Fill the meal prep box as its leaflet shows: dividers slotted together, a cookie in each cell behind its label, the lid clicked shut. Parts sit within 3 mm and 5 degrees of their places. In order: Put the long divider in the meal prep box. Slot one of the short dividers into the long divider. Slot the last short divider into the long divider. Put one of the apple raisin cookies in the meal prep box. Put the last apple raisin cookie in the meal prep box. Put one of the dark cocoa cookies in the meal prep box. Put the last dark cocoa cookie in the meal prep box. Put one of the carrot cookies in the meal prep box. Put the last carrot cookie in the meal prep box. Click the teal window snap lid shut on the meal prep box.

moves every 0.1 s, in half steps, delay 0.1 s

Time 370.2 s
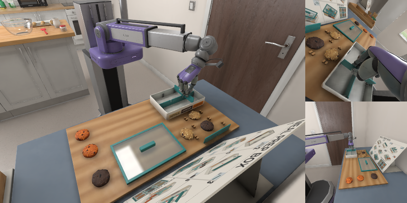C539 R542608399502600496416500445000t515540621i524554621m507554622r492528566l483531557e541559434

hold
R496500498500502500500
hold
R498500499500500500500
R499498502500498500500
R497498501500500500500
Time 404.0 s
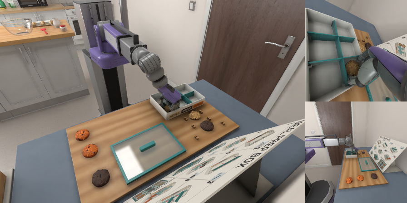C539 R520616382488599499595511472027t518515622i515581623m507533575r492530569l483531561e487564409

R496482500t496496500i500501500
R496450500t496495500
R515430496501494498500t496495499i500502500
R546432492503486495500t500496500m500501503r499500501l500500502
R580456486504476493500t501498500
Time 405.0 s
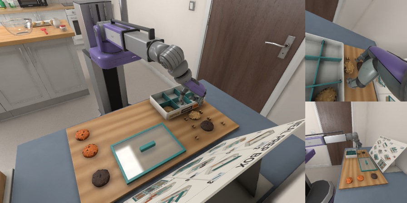C539 R545605377495600500600505499036t515509622i515585623m506535583r492530574l482531564e506556395

R507536499l500501506
R497520501m500501502l500501505
hold
hold
hold
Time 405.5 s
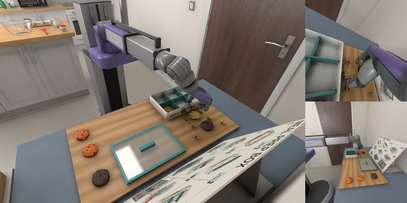C539 R550612376498600500600502504037t515509622i515585623m506536586r492531578l482532570e510562393

R493510501
R491524500
R493532501
R496530500
R497522501
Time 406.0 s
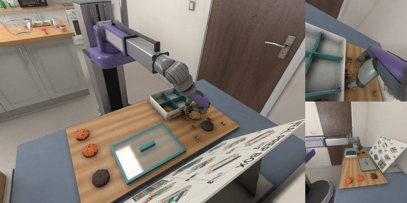C539 R549617376498600500600502504037t515509622i515585623m506536586r492531578l482532570e509566393

R497514501
R499508502
hold
Rt500501500i499498500
Rt500505500i499495500
Rt500508500i500494500
Rt500511500i500494500
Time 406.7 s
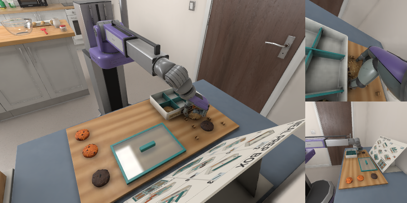C539 R549620376498600500600502504035t515510622i515584623m506536586r492531578l482532570e509569393

Ri500493500
Rt500499500i500496500
Rt501502499i501492500m500499498r500499497l501500499
Rm500498496r500499496l501499497
Rt501505500i501492500m500498496l501499496
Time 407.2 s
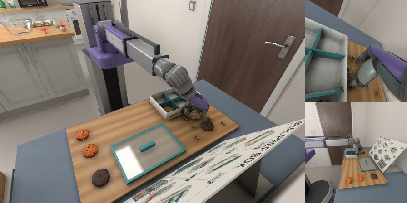C539 R549620376498600500600502504029t515514622i515579623m507536586r492531577l482532569e509569393

Rt500505500i501492500m500498496r500499496l501499496
R496500503m500498496r500499496l501500497
R497488501m500499496r500499496l501500497
R497478501m500499496r500499496
R497480501
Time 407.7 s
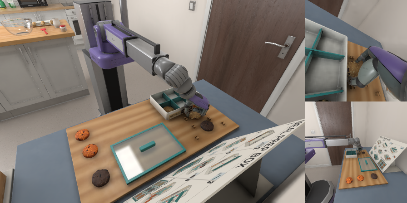C539 R549619376498600500600502504027t515514622i515577623m507533579r492529572l483531563e509568393

Rt500506499m500500497r500500497l501500499
hold
hold
R497468501
R496438503500502500500r500500497
R486422506502516501500
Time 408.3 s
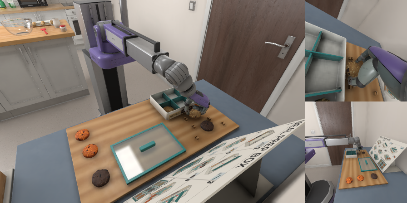C539 R549615376498600500600502504026t515514622i515577623m507533576r492529570l483531562e509565393

R473428514504534502500
R461452521504550500500
R455480525504560500500
R452496525504566500500
R452498525504566502500
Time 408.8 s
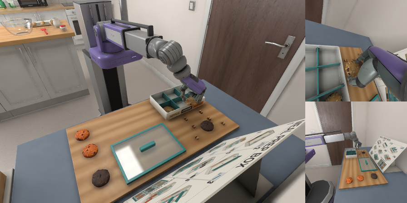C539 R542602380498600504596503472026t515514622i515577623m507533576r492529569l483531561e502553403

R451498527504564502500
R452500525506564501500
R450500525506566501500
R450500525505566503500
R449500526505566503500
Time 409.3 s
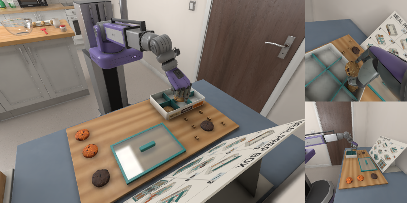C539 R530602386501600509565506424026t515514622i515577623m507533576r492529569l483531561e495553421

R451502527505566503500
R450500525505566503500
R452500525505564503500
R452500525505564503500
R452502525505562503500
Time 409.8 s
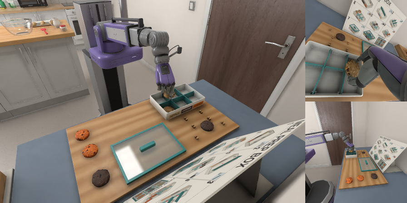C539 R518602393507599512512511401026t515514622i515577623m507533576r492529569l483531561e493553434

R462512519504550502500
R472520515503536504500
R485516508503520504500
hold
hold
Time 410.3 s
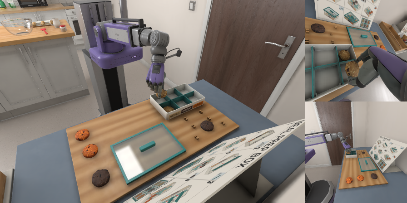C539 R510605398511599511474514404026t515514622i515577623m507533576r492529569l483531561e493555439

R498500499
hold
hold
hold
R497500501
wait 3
R500512500503500508500
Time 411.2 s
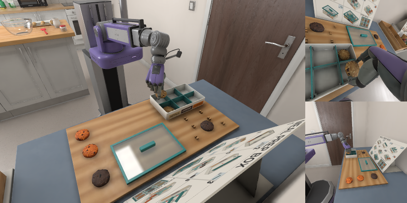C539 R510605398510599512474514405026t515514622i515577623m507533576r492529569l483531561e493555439

R499524502504500515500
R499534502503500512500
R497536501t500504500i500495500r499500499
R497536501t500501500i500498500r500500499l500501500
R498532499t500499500i500501500r501500500l501500500
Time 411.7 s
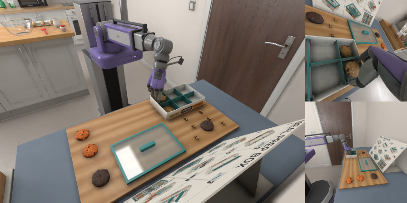C539 R510613398503599514473514405027t515514622i515577623m507533576r492529569l483531561e496560438

R498520499r501500500l501500500
Rt499499500i500501500r499500500l500499500
Rt498498500r499500500
R498500504t498497500i500501500
Rt498496500
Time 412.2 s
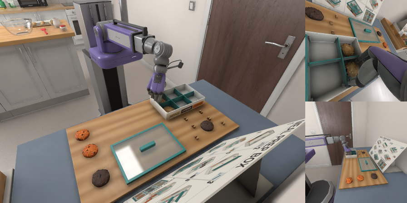C539 R510616397503599514472514405028t517514622i515579623m507533576r492529569l483530561e496564438

hold
Rt497494500i500501500
R498484504t496491499i500504500
R498452504t496490499i500505500
R489430486498502499500t497491499i500506500m500501503r500500502l500501502
R475430456497506501500i500503500m500502507r500501503l500501505
R458450426497508501500t500501500m500502508r499502505
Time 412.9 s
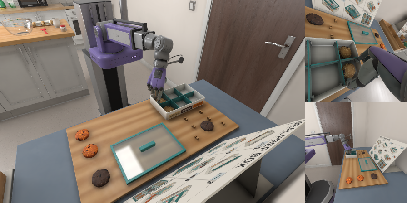C539 R509608397503599514472514405037t514506621i516582623m507533576r492529569l483530561e496557437

R448476406497510501500t502505501m500502507r499502505l500500502
R444496397497512501500t502506501m500501505l500501502
R444502395495514502500r500501503l500501502
R444502395495512502500r500500503l500502506
R445502395495512502500r500500502l500501505
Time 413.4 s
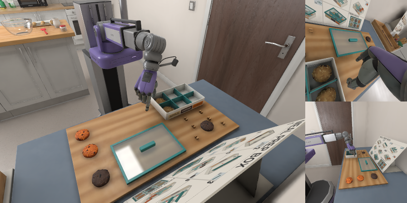C539 R497603374503599511463512408037t515509622i515585623m507536586r491531576l482531566e490553417

R442502396495512502500m499501501
R443502394495514502500
R444502395495514502500
R444502395495512502500
R445502395495512502500
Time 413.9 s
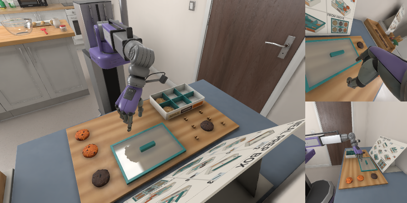C539 R483603347503600508453509412036t515510622i515586623m506536587r491531578l482532570e482553392

R445502395495512502500
R444502395493514501500
R444502395493514501500
R446506400495512502500
R451512409495510502500
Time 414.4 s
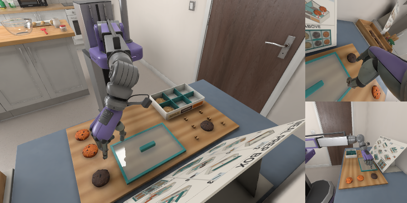C539 R469604320503600504443505418036t515510622i515586623m506536587r491531579l482532570e473555367

R464524433495508502500
R483538467
R495538493
R499520502
hold
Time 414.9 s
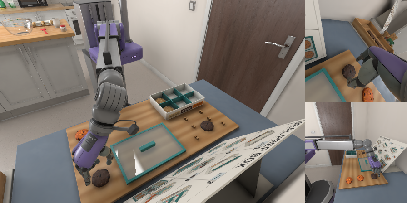C539 R461611306501600502439503421036t515510622i515586623m506536587r491531579l482532570e469561354

hold
hold
hold
R501496503
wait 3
R497510505
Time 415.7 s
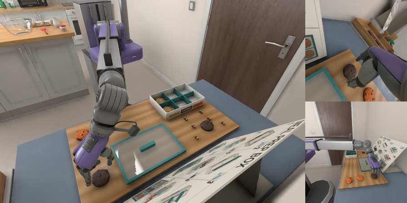C539 R461612306501600502439502421036t515510622i515586623m506536587r491531579l482532570e469562354

R495524506
R495532506
R496530503
R497522501
R499516502
